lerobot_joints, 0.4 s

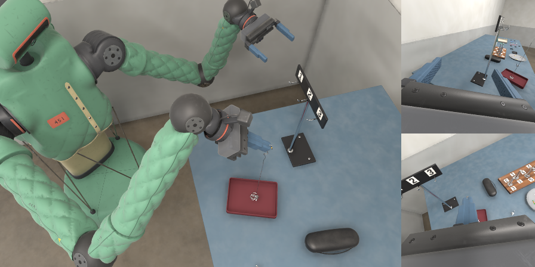R joints 83 1 -43 92 -132 94 29, 815 227 362, 60 51 -62, 64 -76 0, 0. L joints 16 41 43 131 -116 77 -8, 592 603 251, 98 -14 -11, -15 -98 -14, 110. Torso joints 481. Camera 993 -119 1056, -39 34 -86, 73 68 -6
{"right_j1.pos": 82.6, "right_j2.pos": 0.8, "right_j3.pos": -43.0, "right_j4.pos": 92.3, "right_j5.pos": -132.1, "right_j6.pos": 93.5, "right_j7.pos": 28.8, "right_grip.pos": 0, "left_j1.pos": 15.5, "left_j2.pos": 41.2, "left_j3.pos": 42.6, "left_j4.pos": 130.8, "left_j5.pos": -116.2, "left_j6.pos": 77.4, "left_j7.pos": -8.2, "left_grip.pos": 100, "t1.pos": 481.1}

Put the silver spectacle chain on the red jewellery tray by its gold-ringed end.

{"right_j1.pos": 75.9, "right_j2.pos": 3.2, "right_j3.pos": -46.9, "right_j4.pos": 96.8, "right_j5.pos": -134.6, "right_j6.pos": 91.2, "right_j7.pos": 29.9, "right_grip.pos": 0, "left_j1.pos": 15.8, "left_j2.pos": 41.5, "left_j3.pos": 42.4, "left_j4.pos": 130.7, "left_j5.pos": -116.2, "left_j6.pos": 77.5, "left_j7.pos": -7.9, "left_grip.pos": 100, "t1.pos": 477.5}
